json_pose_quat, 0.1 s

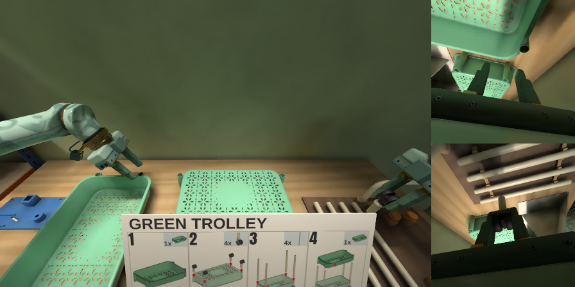R 406 -412 972, 0 38 -92, -100 1 0, 26. L 542 261 933, 0 -47 -88, 100 1 -1, 45. Base. Head 0 38. Camera 179 0 1321, 79 0 -61, 0 -100 0
{"right": {"position": [0.406, -0.412, 0.972], "rotation": [0.138, -0.691, 0.696, 0.139], "gripper": 0.026}, "left": {"position": [0.542, 0.261, 0.933], "rotation": [0.170, 0.683, 0.688, -0.174], "gripper": 0.045}, "base": [0.000, 0.000, 0.000], "head": [0.001, 0.660]}

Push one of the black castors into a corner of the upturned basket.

{"right": {"position": [0.451, -0.370, 0.971], "rotation": [0.138, -0.688, 0.699, 0.138], "gripper": 0.016}, "left": {"rotation": [0.171, 0.683, 0.688, -0.174]}}
